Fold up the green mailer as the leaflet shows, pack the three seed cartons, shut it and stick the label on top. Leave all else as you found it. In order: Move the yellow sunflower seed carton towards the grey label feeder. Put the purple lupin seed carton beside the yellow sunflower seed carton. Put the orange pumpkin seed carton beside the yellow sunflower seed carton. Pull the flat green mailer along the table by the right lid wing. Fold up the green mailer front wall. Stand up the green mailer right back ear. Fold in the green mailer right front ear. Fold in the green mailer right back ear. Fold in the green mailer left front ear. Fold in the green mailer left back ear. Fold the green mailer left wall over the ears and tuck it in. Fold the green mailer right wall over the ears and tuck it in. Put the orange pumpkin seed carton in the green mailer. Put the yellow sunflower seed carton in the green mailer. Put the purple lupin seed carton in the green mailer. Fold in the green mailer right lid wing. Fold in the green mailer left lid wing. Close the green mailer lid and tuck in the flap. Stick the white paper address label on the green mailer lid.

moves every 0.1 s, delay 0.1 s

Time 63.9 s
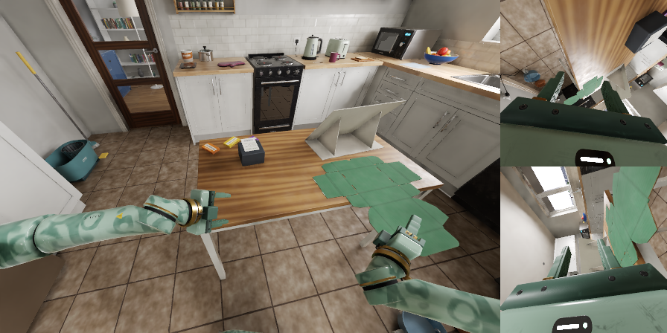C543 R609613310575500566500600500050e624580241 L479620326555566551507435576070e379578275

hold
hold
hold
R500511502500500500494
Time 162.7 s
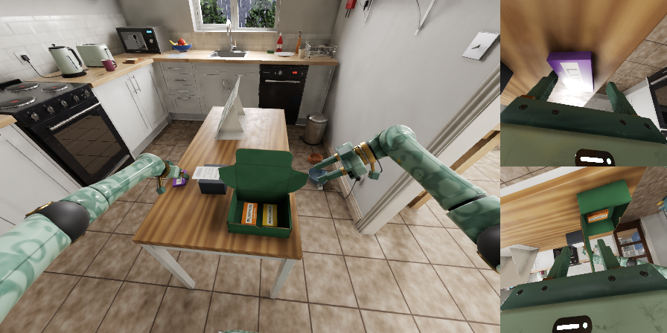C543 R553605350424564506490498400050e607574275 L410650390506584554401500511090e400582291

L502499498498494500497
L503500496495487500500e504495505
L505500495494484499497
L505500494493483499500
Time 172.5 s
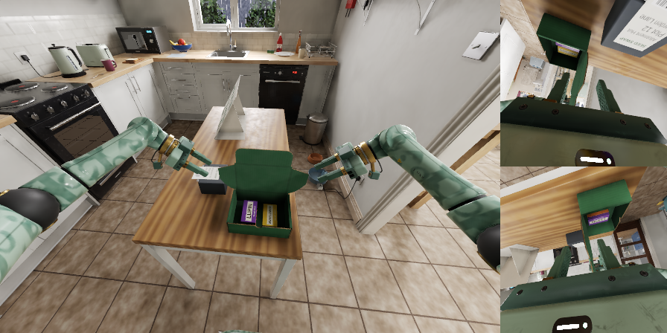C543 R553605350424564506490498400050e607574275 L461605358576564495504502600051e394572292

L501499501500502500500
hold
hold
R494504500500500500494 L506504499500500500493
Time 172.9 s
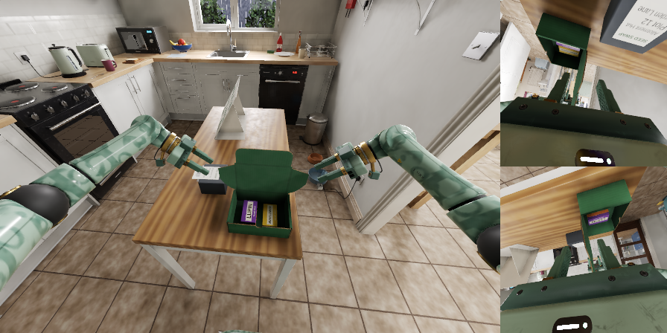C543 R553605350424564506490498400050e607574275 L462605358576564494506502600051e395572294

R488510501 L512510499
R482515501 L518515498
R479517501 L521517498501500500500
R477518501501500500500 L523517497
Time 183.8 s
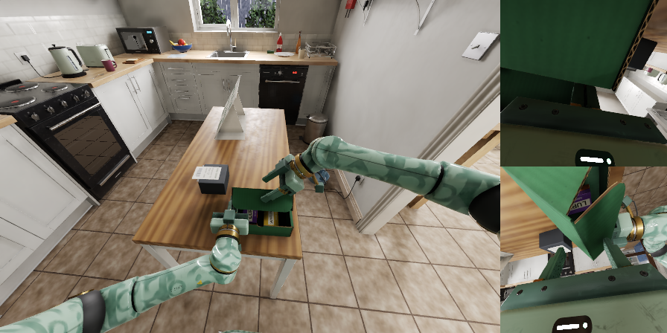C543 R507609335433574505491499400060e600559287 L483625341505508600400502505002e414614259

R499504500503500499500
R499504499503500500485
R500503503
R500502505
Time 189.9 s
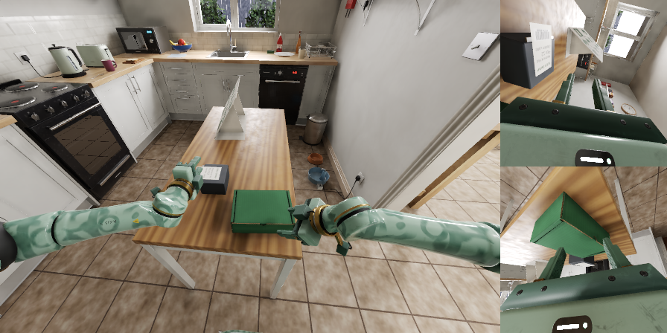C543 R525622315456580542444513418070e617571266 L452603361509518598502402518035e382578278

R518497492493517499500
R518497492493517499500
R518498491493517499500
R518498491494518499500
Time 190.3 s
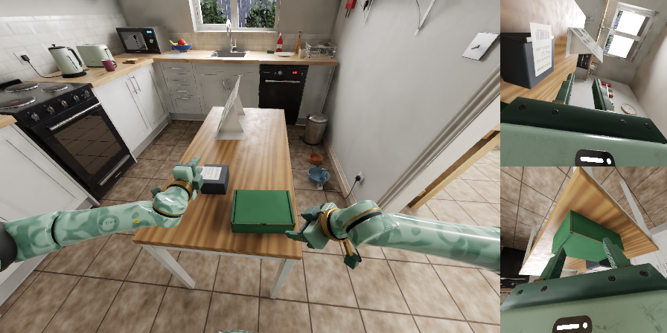C543 R532621312467584543428507431070e619570265 L452603361509518598502402518035e382578278

R518497491494518499500
R517497491494517499500
R518497491493517499500
R518497491493517499500
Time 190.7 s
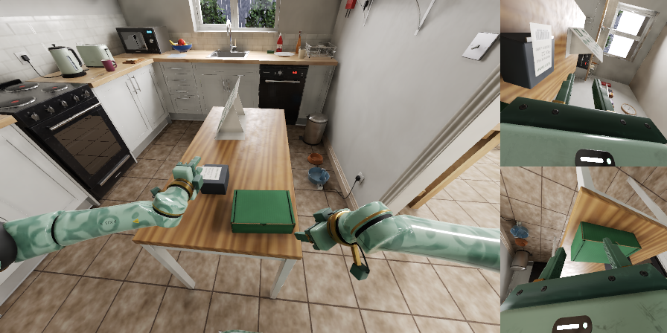C543 R540620308479588542412502452070e620568263 L452603361509518598502402518035e382578278

R518497491493517499500
R518497490493517499500
R518497490493517499500
R517497490494517499500
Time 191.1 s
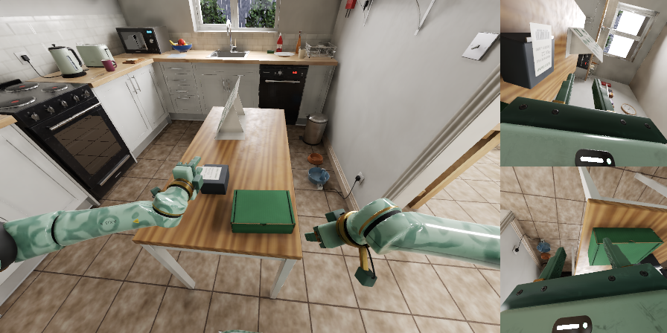C543 R547619305490592537403499475070e622565262 L452603361509518598502402518035e382578277

R518497490494518499500
R517497491494517499500
R514498492494514499500
R510498494495510499500
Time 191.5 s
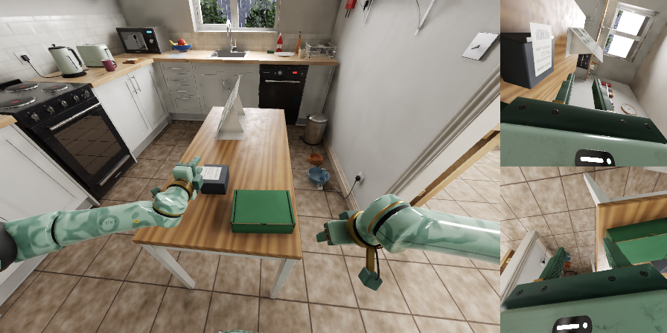C543 R555618300500596529400499503070e624562261 L452603361509518598502402518035e382578278

R505499497498505500500
hold
R500500499
hold
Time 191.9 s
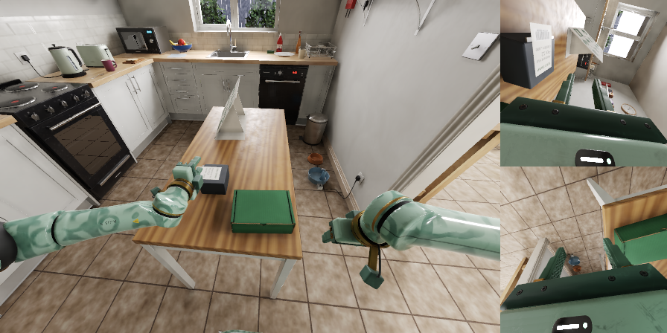C543 R557618299502597526400500509070e624561260 L452603361509518598502402518035e382578278

hold
B499504496
B498511490
B496520482
B494528476
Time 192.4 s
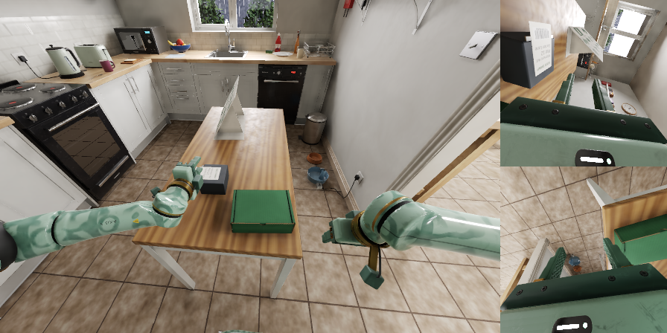C543 R557618299502597526400500509070e624561260 L451603361509518598502402518035e382578277

R499499499 B493535469
B492541464
B491547459
B491550456
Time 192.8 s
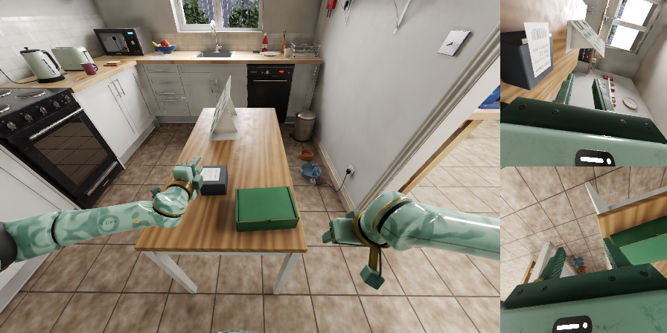C543 R557618299502597526400500509070e624561260 L452603361509518598502402518035e382578278

B491553452
B490553453
B490553453
B491552454
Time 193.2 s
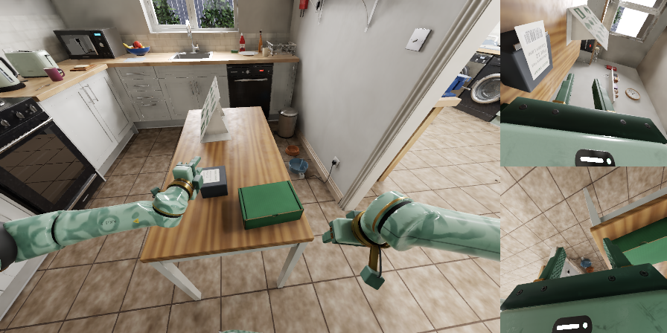C543 R557618299502597526400500509070e625561260 L452603361509518598502402518035e382578277

B491550456
B492544461
B492539465
B493532471
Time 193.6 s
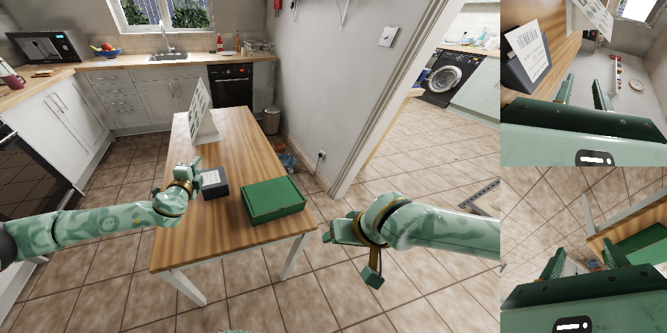C543 R558617299502597526400500509070e624561258 L452603361509518598501402518035e382578279

B495526477
B497518485
B498509492
hold
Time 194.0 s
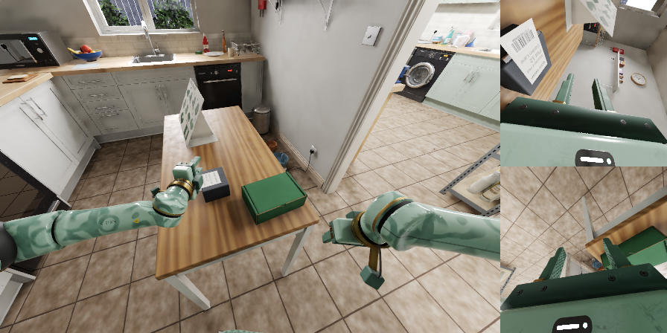C543 R558617299502597526400500509070e625561260 L452603361509518598501402518035e383578278

hold
hold
hold
hold
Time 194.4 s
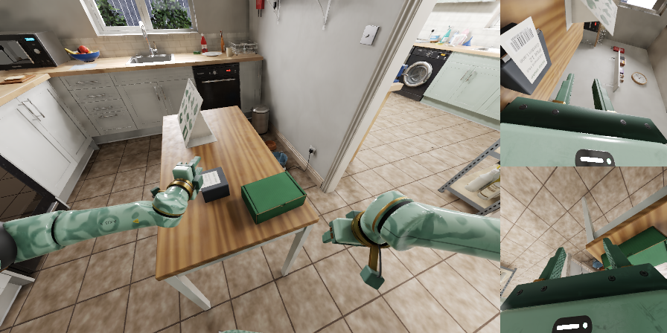C543 R557618299502597526400500509070e624561260 L452603361509518598502402518035e382578278

hold
hold
L497502500500503500500
L495505500500508500500
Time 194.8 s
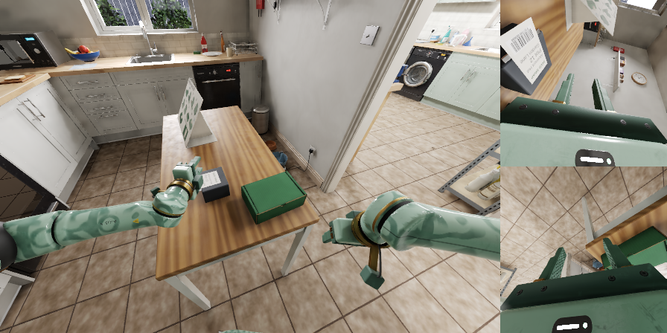C543 R557618299502597526400500509070e624561260 L452603361509518598502402518035e382578278

L491509500501513500500
L489511500501516499500
L487513500500519499500
L487513499500519500500
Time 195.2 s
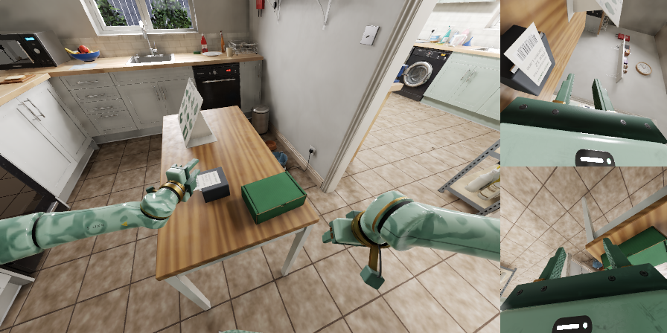C543 R557618299502597526400500509070e625561260 L449606362525517595504401516035e376573273

L488513498501519500500
L489512498501518500500
L489511498500516500500e496498493
L489511498500514500500e497495499
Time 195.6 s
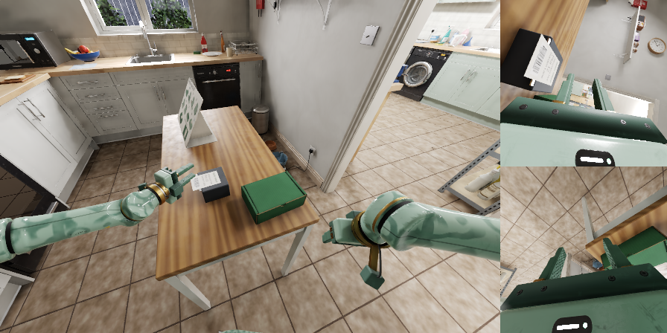C543 R557618299502597526400500509070e625561260 L443612361552516584508401514035e371571266

L491509499500513500500
L491511498500514500500
L489511498500517500500
L488513496500519500500
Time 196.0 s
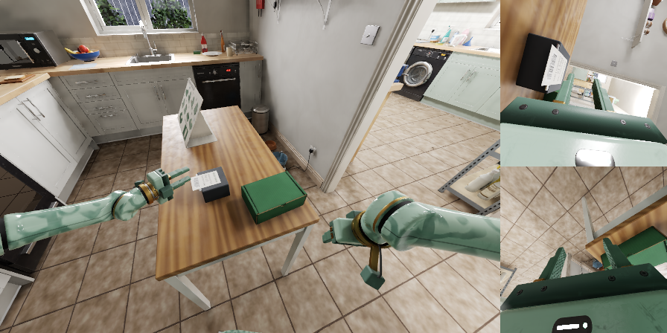C543 R557617299502597526400500509070e625561260 L439616361565516574510401512035e371568268

L487514496500520500500
L487514496500520500500
L487514496499519500500
L489511497499515500500
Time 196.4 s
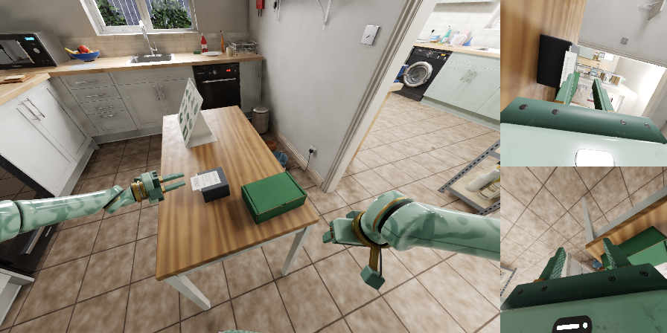C543 R557617299502597526400500509070e625561260 L433622360583515554513401508035e376566277

L491508497500511500500
L495504498500506500500
L498501499500503500500
hold
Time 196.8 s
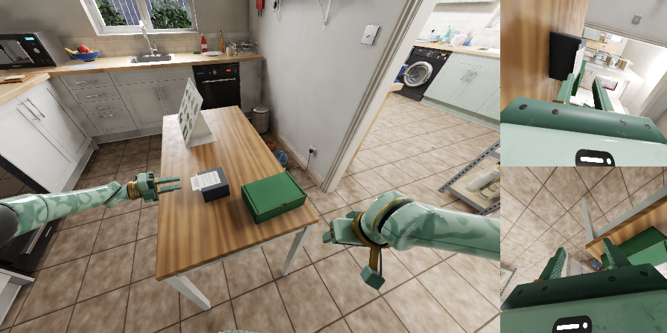C543 R557617299502597526400500509070e625561260 L429626359591516539515401506035e382570282

hold
L504504501
L507510503
L510514504
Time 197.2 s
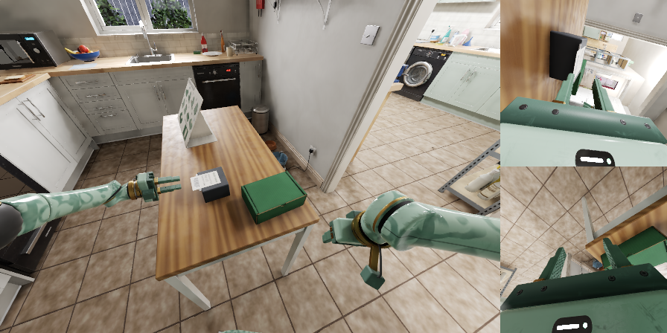C543 R557617299502597526400500509070e625561260 L430626359591516538515401506035e383571283

L512515505500499500500
L512511505
L513505505
L512501505
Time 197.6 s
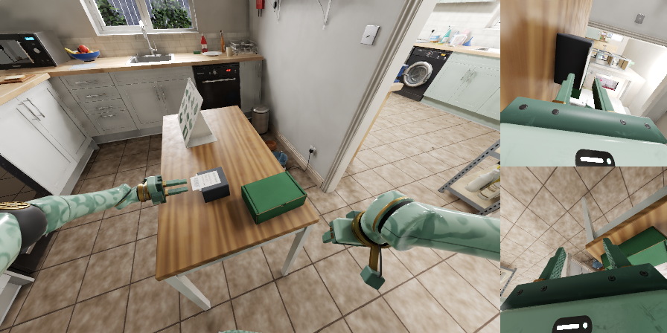C543 R557617299502597526400500509070e625561260 L434632361591516538514401506035e388576286

L512500504
L510500504
L508500503
L504499502
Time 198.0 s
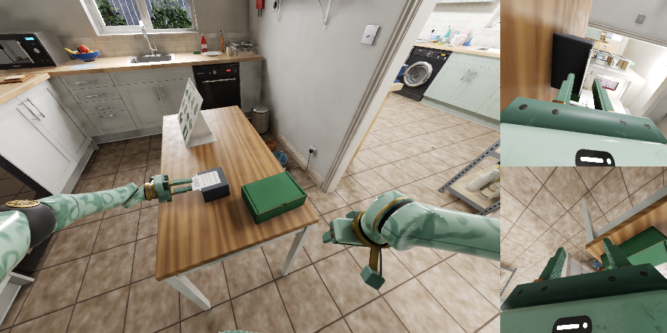C543 R557617299502597526400500509070e625561260 L440633363591516538514401506035e391577288

hold
hold
L500500500500500500466
hold
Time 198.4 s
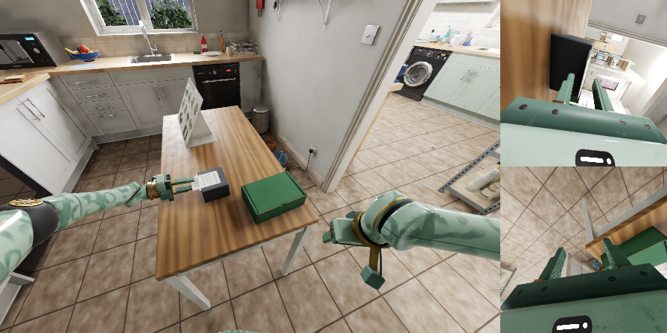C543 R557617299502597526400500509070e625561260 L440633364591516538514401506035e391576288

hold
hold
L500502499
hold
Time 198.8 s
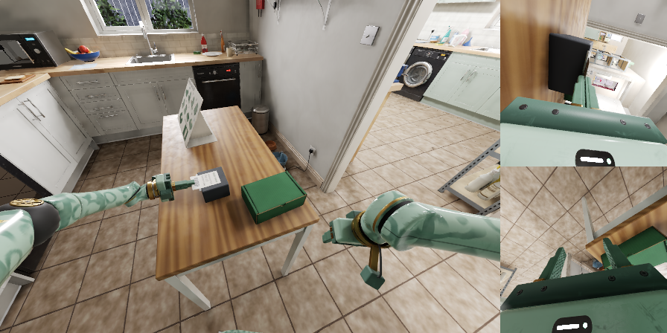C543 R557617299502597526400500509070e624561260 L440632364591515539514401506000e391577288

hold
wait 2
L499499499
L498495498
L495486497
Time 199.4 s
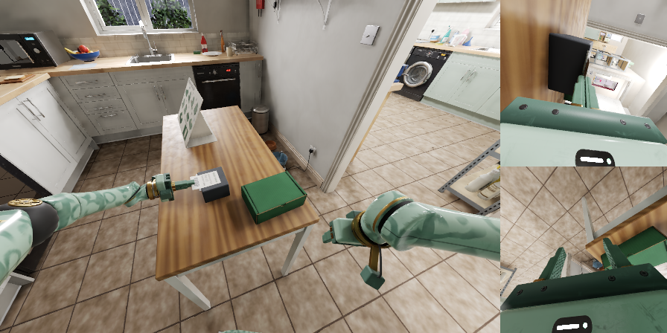C543 R557617299502597526400500509070e625561260 L440632364591515539514401506000e391576288

L492477496
L490470495e481475494
L490468495e481474493
L491471496
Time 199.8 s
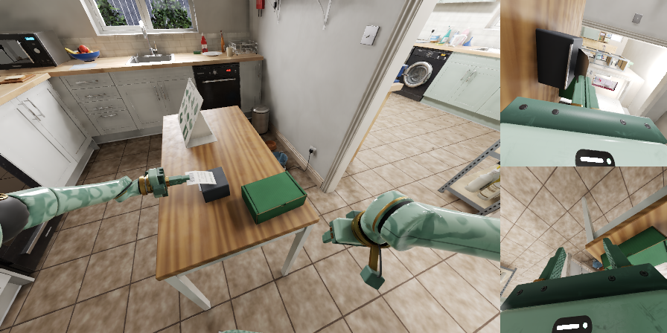C543 R557618299502597526400500509070e625561260 L436620362591516539515401506000e382566285

L493477497
L498485499500497499500
L503491500500492499500
L508493501500487500500
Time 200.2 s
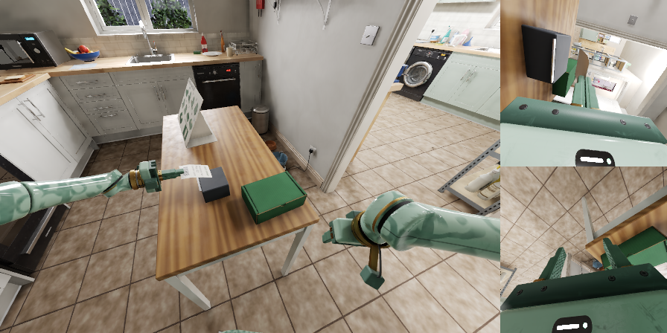C543 R557618299502597526400500509070e625561260 L435614361590515542514401507000e378562282

L510493501500483500500
L510493501500482500500
L509493500500481500500
L509493501500482500500
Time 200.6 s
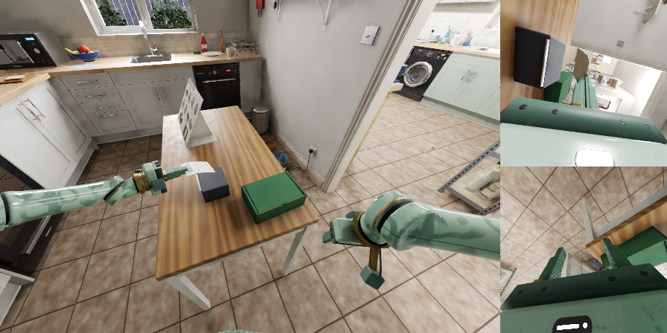C543 R557618299502597526400500509070e625561260 L439611362577515562512401510000e373560275

L508493500500482501500
L507494500500484501500
L506495499500487500500
L505494500501488500500e502516492
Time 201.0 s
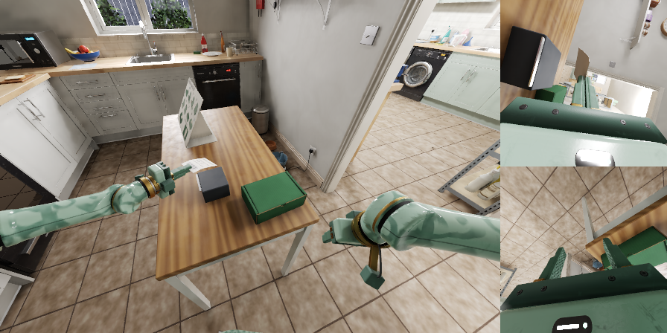C543 R557618299502597526400500509070e625561260 L443608362559516579509401514000e371569266

L506493500501486500500e503508500
L508494500500483501500e505503508
L508494500499481501500
L507495499499481501500
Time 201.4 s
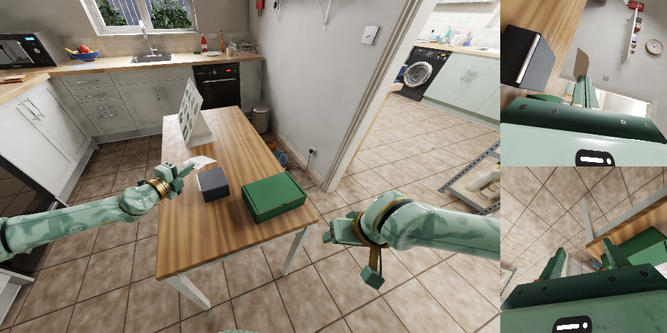C543 R557617299502597526400500509070e625561260 L446605362542516589506401514000e372571267

L507495498499481500500
L508494498499481500500
L507494498500484500500
L505495499500488501500
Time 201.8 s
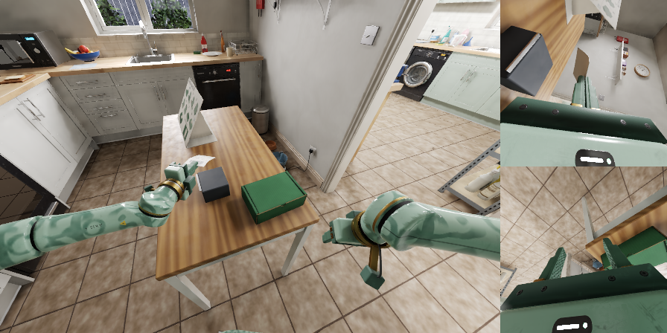C543 R557617299502597526400500509070e624561260 L449603361515517597502402517000e379578273

L502497499500493500500
L501499499500497500500
hold
hold
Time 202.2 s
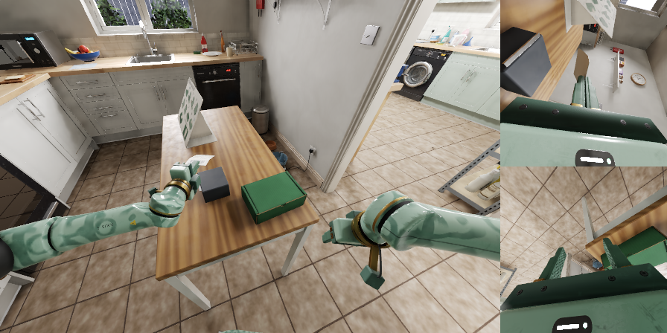C543 R557617299502597526400500509070e625561260 L450602361509518598501402517000e382581274

hold
B500496504
B501488511
B502477520
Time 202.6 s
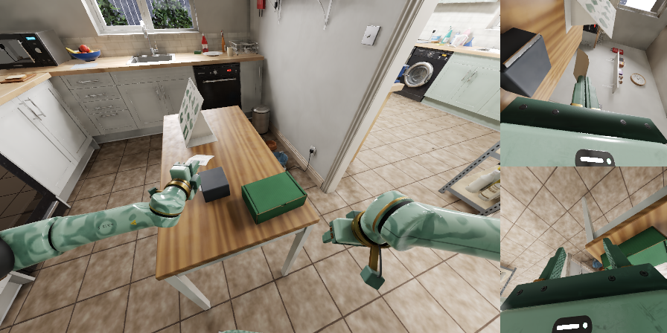C543 R558617299502597526400500509070e625561259 L450602361509517598501402517000e382581275

B503467529
B503458537
B504451544
B505445550
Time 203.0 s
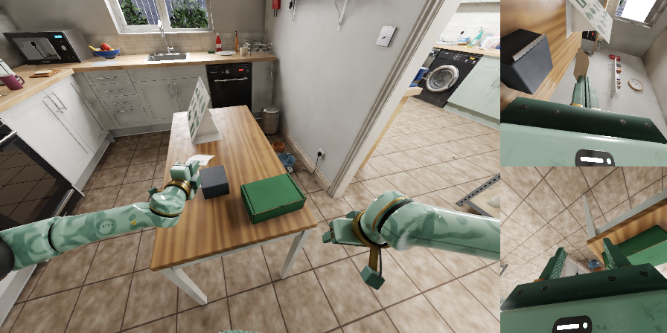C543 R558617299502597526400500509070e623561258 L450602361509517598501402517000e380581276

B506441554
B506440555
B507439555
B506441553
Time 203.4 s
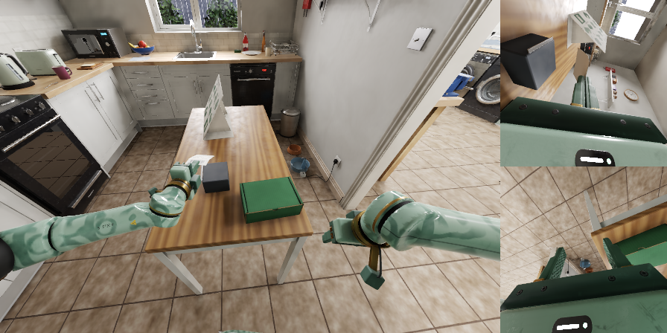C543 R557617299502597526400500509070e622561258 L450602361509517598501402517000e380581277

B506444550
B505450545
B504457539
B502466531
